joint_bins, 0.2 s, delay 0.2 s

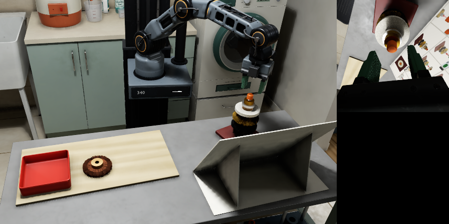R joints -36 41 58 0 82 75, 518 338 241, -1 -1 -100, 62 78 -1, 52. Torso joints 524. Camera 1489 -114 814, -82 12 -57, 12 99 4

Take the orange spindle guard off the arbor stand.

128 128 130 128 125 128 142 128
